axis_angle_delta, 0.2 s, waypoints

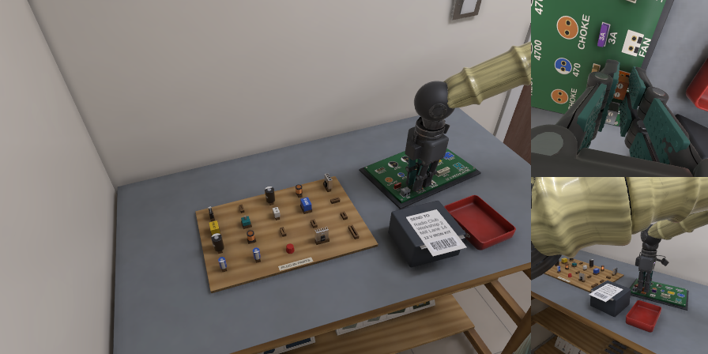R 603 -412 48, 0 0 -100, -98 20 0, 13. Base. Camera 170 311 766, 65 -40 -65, -59 -80 -9

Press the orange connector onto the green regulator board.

position: -0.1 0.0 -0.9; gripper: 0.7
base: 0.0 0.0 0.0
